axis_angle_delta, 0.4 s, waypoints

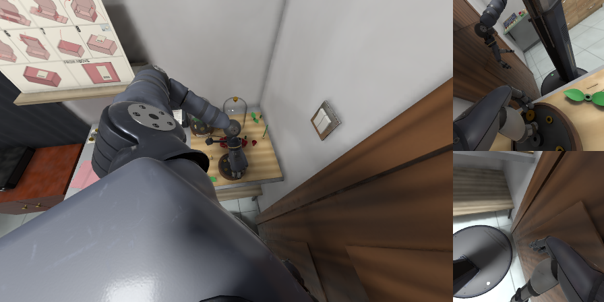R 153 -163 807, -43 0 -90, 89 15 -43, 96, tips 15 -12 123, 21 106 124, 4 106 125, -13 107 122, -28 104 102. L 295 244 859, 0 1 -100, 40 92 1, 28, tips 15 -25 124, 24 -68 126, 7 -68 125, -10 -41 64, -22 -40 58. Base. Head 51 60. Camera 92 52 1537, 31 38 -87, 77 -63 0

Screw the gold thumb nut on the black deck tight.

right position: 0.0 0.0 0.0
left position: -0.1 0.0 -0.1; rotation: -0.01 -0.01 1.00 36.5; gripper: 2.8; thumb: 0.0 0.0 0.0; index: 0.0 0.0 0.0; middle: 0.0 0.0 0.0; ring: 0.0 0.0 0.2; little: 0.1 0.1 0.2
base: 0.0 0.0 0.0
head: -0.1 0.0
